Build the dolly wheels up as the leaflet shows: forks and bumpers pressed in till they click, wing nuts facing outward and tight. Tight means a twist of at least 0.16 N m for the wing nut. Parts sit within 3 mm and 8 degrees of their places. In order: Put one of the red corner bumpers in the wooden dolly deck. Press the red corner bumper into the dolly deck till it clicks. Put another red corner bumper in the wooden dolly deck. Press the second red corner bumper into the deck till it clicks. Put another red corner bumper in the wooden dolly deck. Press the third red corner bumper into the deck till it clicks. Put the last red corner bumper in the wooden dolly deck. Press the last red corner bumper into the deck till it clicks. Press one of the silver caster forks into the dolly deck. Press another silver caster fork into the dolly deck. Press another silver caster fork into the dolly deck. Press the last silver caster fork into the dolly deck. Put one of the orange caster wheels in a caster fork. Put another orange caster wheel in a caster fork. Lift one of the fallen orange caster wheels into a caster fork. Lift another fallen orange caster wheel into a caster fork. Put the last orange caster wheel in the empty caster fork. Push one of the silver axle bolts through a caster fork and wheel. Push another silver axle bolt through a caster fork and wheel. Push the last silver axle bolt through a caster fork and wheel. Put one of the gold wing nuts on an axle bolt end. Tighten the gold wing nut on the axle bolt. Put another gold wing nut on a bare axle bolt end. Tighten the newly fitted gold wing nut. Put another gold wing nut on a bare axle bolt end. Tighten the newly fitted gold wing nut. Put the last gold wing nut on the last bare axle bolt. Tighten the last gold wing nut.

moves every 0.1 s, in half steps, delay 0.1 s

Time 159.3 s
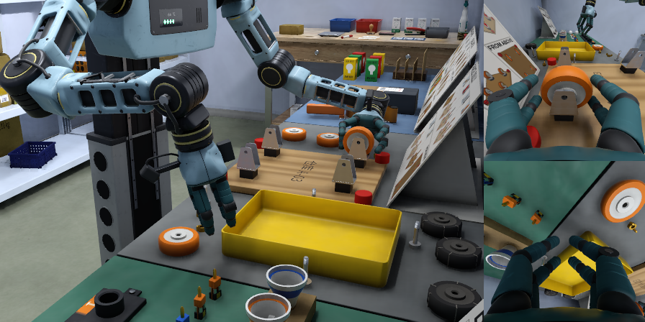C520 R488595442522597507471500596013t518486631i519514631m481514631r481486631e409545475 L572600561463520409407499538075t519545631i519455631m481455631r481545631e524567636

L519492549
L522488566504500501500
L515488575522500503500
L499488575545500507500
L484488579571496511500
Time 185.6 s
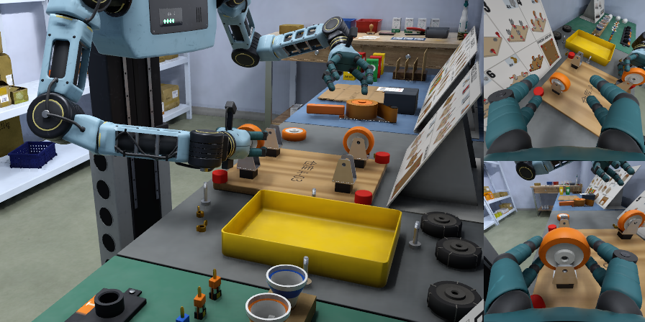C520 R501593542537520590592500462061t519462631i519539631m481539631r481461631e406569503 L569568585504549413402486488073t518545631i519455631m481456631r481544631e503557672

hold
hold
hold
R498514500
R498530500i501480497m501479497r501520497
R498536500i501480497m501479497r501520497
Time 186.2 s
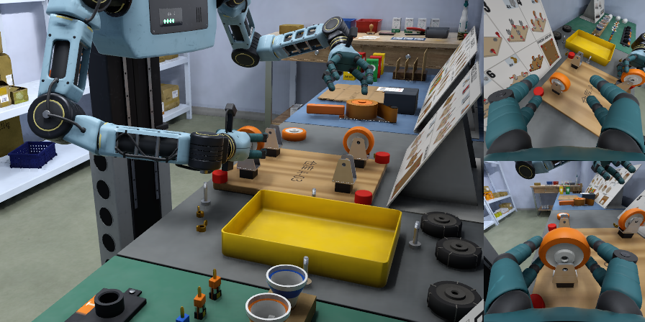C520 R501595542537520590592500462061t519462631i519539631m481539631r481461631e407570504 L569568585504549413402486488073t518545631i519455631m481456631r481544631e503557672

R496532499i501480497m501479497r501520497
Ri501480497m501479497r501520497
Ri501480497m501479497r501520497
Ri501480497m501479497r501520497
Ri501480497m501479497r501520497
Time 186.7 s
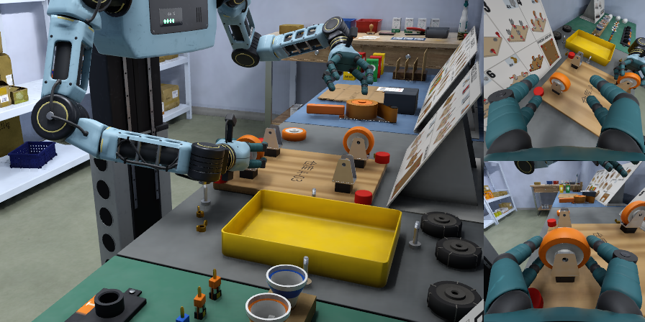C520 R501600542537520591592500462061t519462631i519539631m481539631r481461631e407570505 L569568585504549413402486488073t518545631i519455631m481456631r481544631e503557672

Ri501480497m501479497r501520497
Ri501480497m501479497r501520497
Rt500509499i501485498m501484498r501515498
Rt500503500i500495500m500495500r500505500
Rt500499500i500501500m500501500r500499500
Rt500497500i500503500m500503500r500497500
Rt500495500i500505500m500505500r500495500
hold
Rm500503500
Ri500501500m500501500
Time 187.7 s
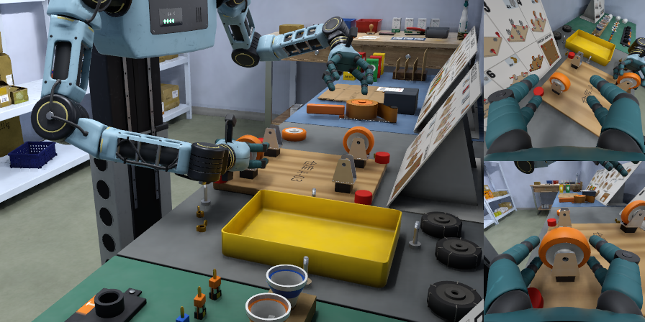C520 R501600542537521590592500462071t519456631i519544631m481544631r481457631e407570505 L569568585504549413402486488073t518545631i519455631m481456631r481544631e503557672

R498500500t500499500
R494500489
R488498474
R479494452
R473484437
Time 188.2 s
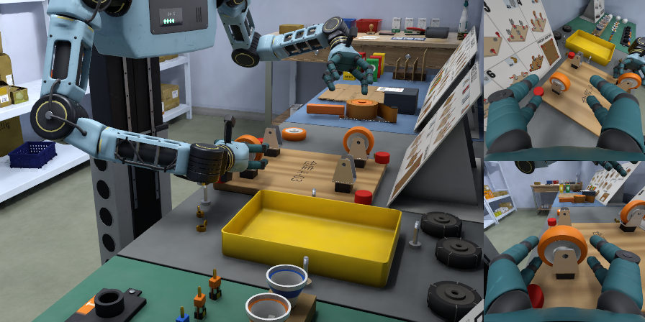C520 R500600539537521590592500462073t519455631i519545631m481545631r481456631e407570504 L569568585504549413402485488073t518545631i519455631m481456631r481544631e503557672

R477464448
R485440467
R492416489
R496400497
R498406502
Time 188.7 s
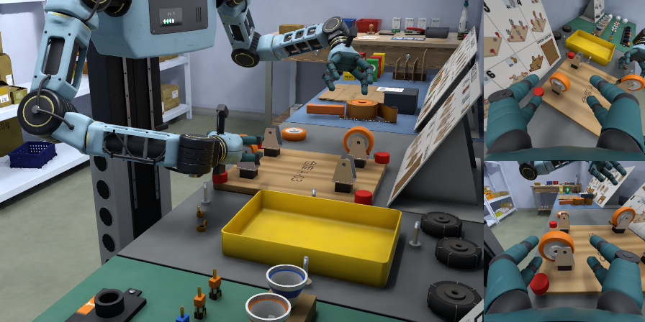C520 R497590532538521590592500462073t519455631i519545631m481545631r481456631e404567500 L569568585504549413402486488073t518545631i519455631m481456631r481544631e503557672

R498422502
R498450500
hold
hold
hold
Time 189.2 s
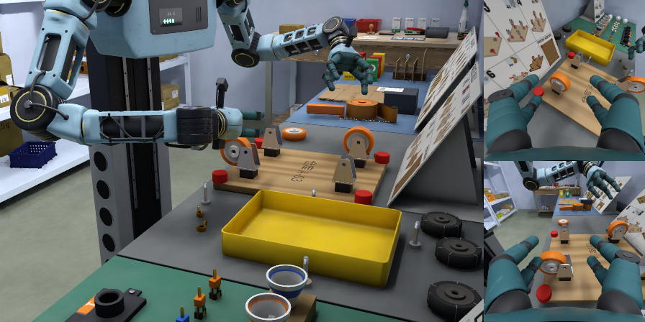C520 R497578532537521590592500462073t519455631i519545631m481545631r481456631e402565497 L569568585504549413402486488073t518545631i519455631m481456631r481544631e503557672

hold
hold
hold
hold
hold
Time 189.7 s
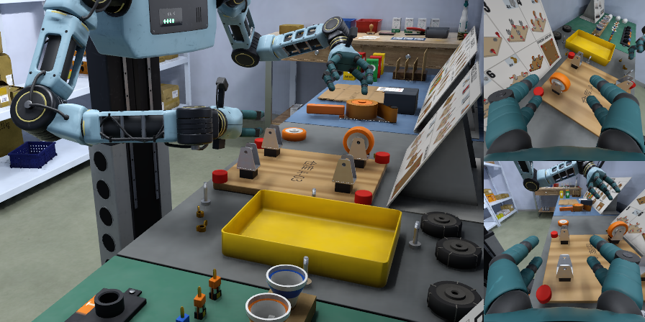C520 R497578532537521590592500462073t519455631i519545631m481545631r481456631e402565497 L569568585504549413402486488073t518545631i519455631m481456631r481544631e503557672

B500500502
B500502509
B500500500
hold
hold
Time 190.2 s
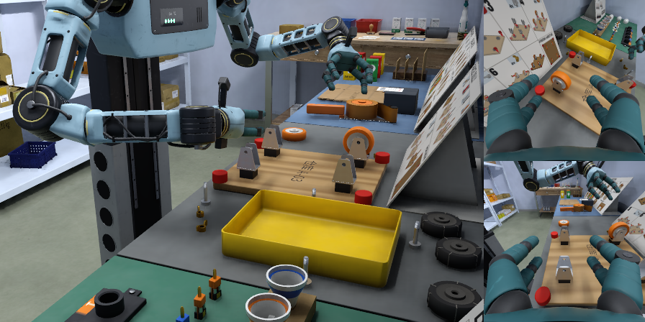C520 R498578533537521591593500462073t519455631i519545631m481545631r481456631e403565497 L569568586504549413402485487073t518545631i519455631m481456631r481544631e502557673

hold
hold
hold
hold
hold
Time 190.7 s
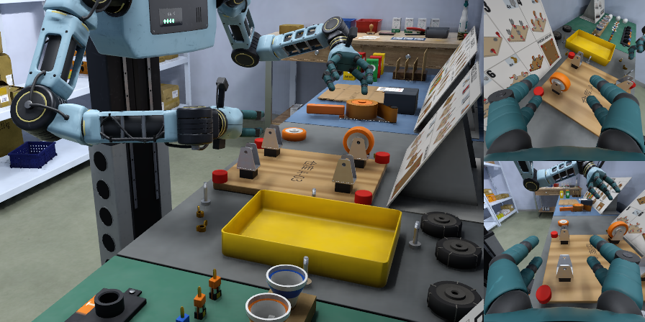C520 R498578532537521591592500462073t519455631i519545631m481545631r481456631e402565497 L569568585504549413402486487073t518545631i519455631m481456631r481544631e503557672

hold
hold
hold
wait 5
B495500505
B483500515
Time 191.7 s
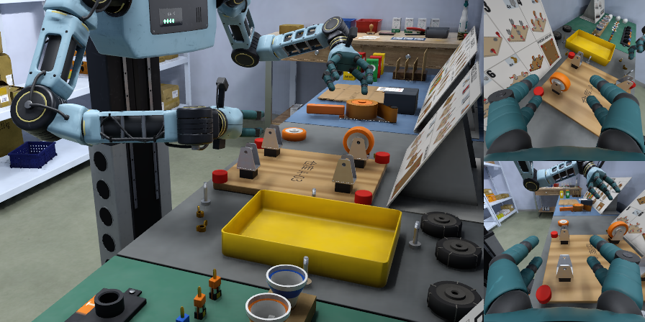C520 R498578532537521591593500462073t519455631i519545631m481545631r481456631e402565497 L569568585504549413402486487073t518545631i519455631m481456631r481544631e502557673

B467499529
B453498542
B443497550
B439497554
B440497553
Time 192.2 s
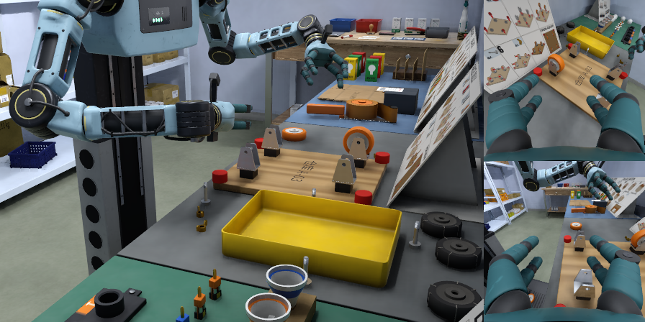C520 R489578549527521594596500472073t519455631i519545631m481545631r481456631e397565503 L554568610513549414404486477073t518545631i519455631m481456631r481544631e478557689

B447498548
B457499539
B471499526
B487499512
hold
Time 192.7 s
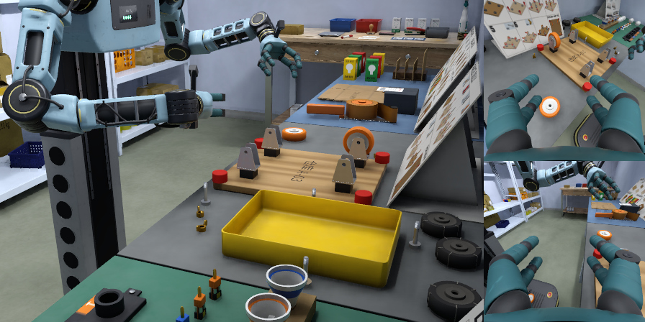C520 R473578571512521597599500487073t519455631i519545631m481545631r481456631e391565512 L528568641527549417408486462073t518545631i519455631m481456631r481544631e443557707

hold
hold
hold
hold
hold
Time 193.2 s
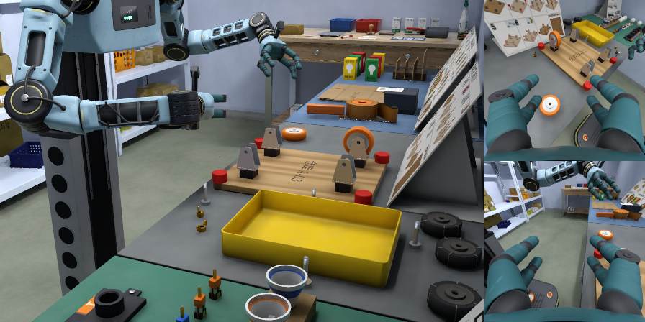C520 R474578571512521597599500488073t519455631i519545631m481545631r481456631e391565512 L529568641527550417409485462073t518545631i519455631m481456631r481544631e442557707

hold
hold
hold
hold
hold
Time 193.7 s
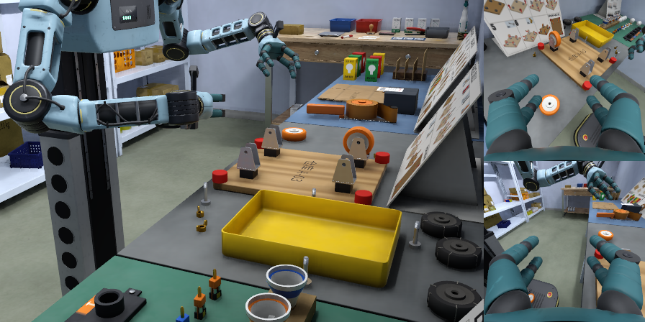C520 R474578571512520597599500488073t519455631i519545631m481545631r481456631e391565512 L529568641527550417409485462073t518545631i519455631m481456631r481544631e442557707

hold
hold
R472518496493500519500t500513500i500489500m500488500r500511500 L475526488509498509500t500506500i500494500m500493500r500507500
R445538492484500540500 L449554478517494519500
R411562489474504565500t500512500i500489500m500488500r500511500 L417586463528490530500m500494500
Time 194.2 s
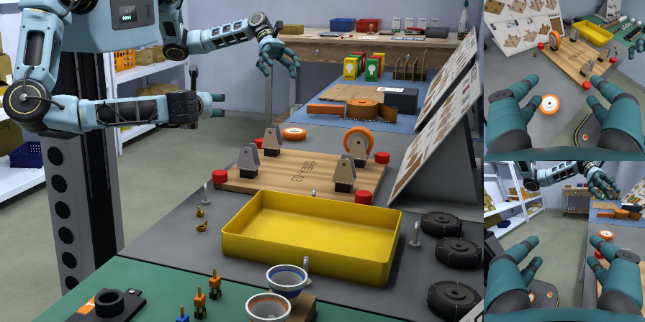C520 R473579571512521597599501488070t519457631i519543631m481544631r481457631e391565511 L528569641526550418409485462074t518545631i519455631m481455631r481545631e441557707

R391576486466506578500i500495500m500495500r500505500 L397604456533486537500
R381586484461512587500t500503500i500495500m500495500r500505500 L388616451536484540500t500501500
R377590484456514588500t500504500i500494499m500494499r500506499 L384620450540482542500
R377590486452520588500t500512498i500482496m500482496r500518496 L382620452540482540500
R378592488449524585500t500504500i500494499m500494499r500506499 L377618455543480539500
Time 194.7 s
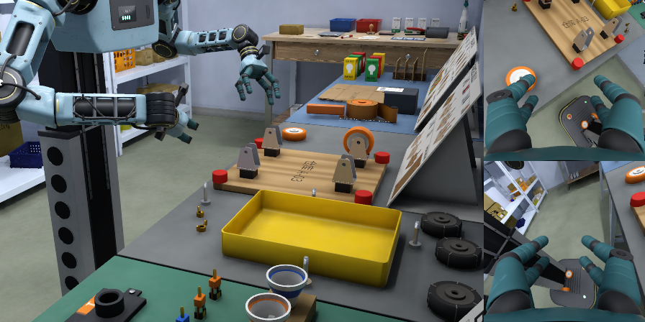C520 R454594568500544590586545478046t519470631i519532631m481531631r481469631e380556504 L510589633519571432418474450085t518551631i519450631m481449631r481551631e434555709

R380594494447528581500t500497500i500502500m500503500r500498500 L372614461543478537500
R380596502444532579500m500508502 L366610466545476535500
R383598511442538574500i500506501 L361606469546474533500
R386600519439542570500r500497501 L358602475546474531500
R390602530436546565500 L356598478546474529500
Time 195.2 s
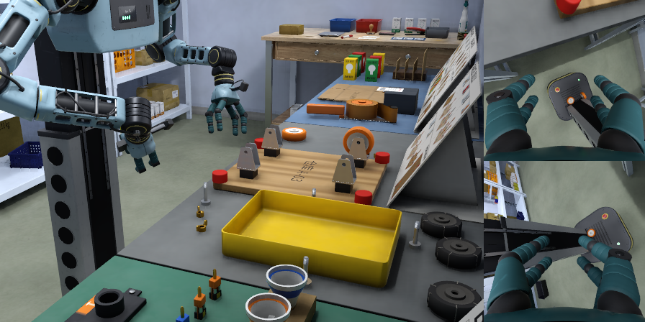C520 R430613567483569571546569444042t519470631i519529631m481529631r481471630e373549500 L485612625507591458434472430085t518551631i519449631m481449631r481551631e429559704

R395604539432548561500 L351594482548474528500
R401606550431550554500 L348590485549474526500
R406608559428552550500 L346586489549474524500
R409608565425554543500 L344584491546476519500
R413604566425554539500 L341582494538478516500
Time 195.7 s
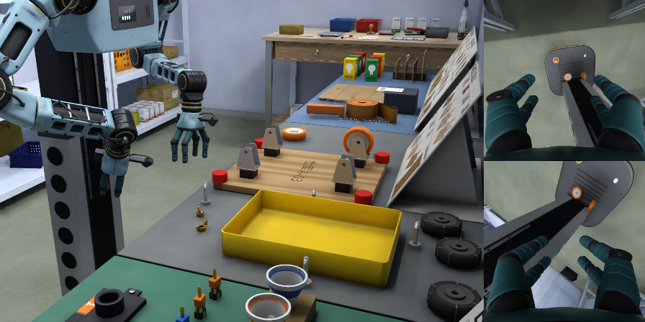C520 R408636575468585541492541409044t519470631i519530631m481530631r481470631e368559514 L453633623492599492454489412085t518551631i519449631m481449631r481551631e414564688

R427588558433548528500 L341582496527486510500e443486463
R443568546446538520500 L340582498e448478480
R465542529 L340582500e455476489
R483520516481512503500 L344578501e459478488
L365566500e468482487
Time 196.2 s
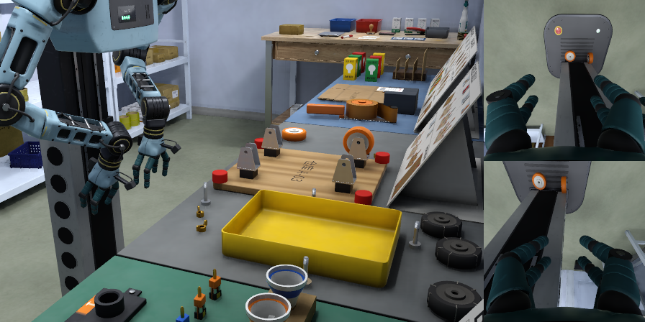C520 R395651584461590518463502407044t519470631i519530631m481530631r481470631e367567529 L422650622487599506462501408085t518551631i519449631m481449631r481551631e404561682

L395550500
L433530500
L467516501
hold
hold
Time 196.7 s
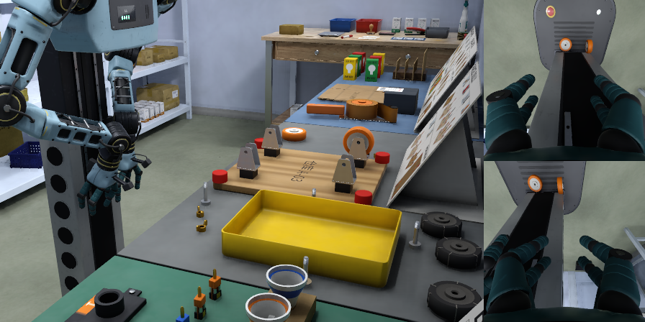C520 R395652584461591516462500408044t519470631i519530631m481530631r481470631e366567530 L406658622487599506462501408085t518551631i519449631m481449631r481551631e401560680

hold
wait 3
R504502501 L504500499
L506500499
hold
hold
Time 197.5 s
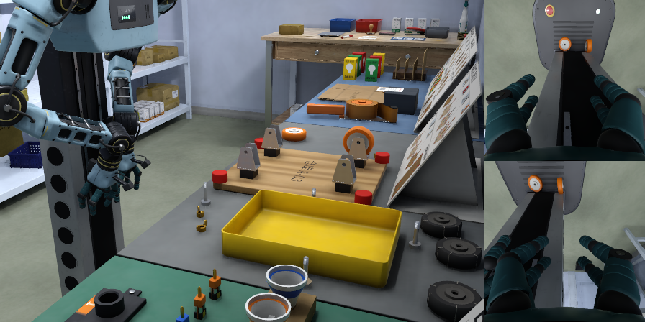C520 R395652584461591516462500408044t519470631i519530631m481530631r481470631e366567530 L406658622487599505462500408085t518551631i519449631m481449631r481551631e401560680

R502500500
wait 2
R502504500 L500504500
R502518500e500518502 L500518500e500518502
R502534500e500536502 L500534500e500534502
R500544500e500548500 L502544500e500546502
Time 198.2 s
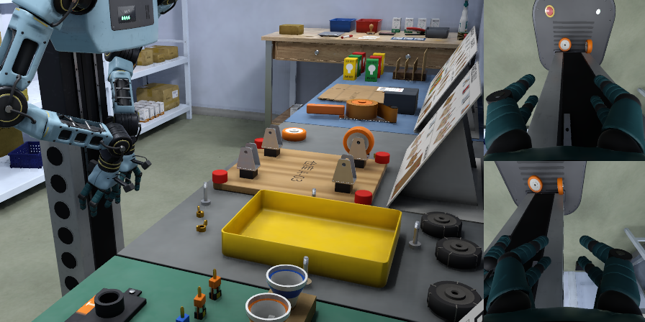C520 R395654584461591516462500408044t519470631i519530631m481530631r481470631e367569530 L406660622487599505462500408085t518551631i519449631m481449631r481551631e401562680

R500540500e500544500 L500540500e500544502
R500526500e500530500 L500528500e500528502
L500514500
hold
hold
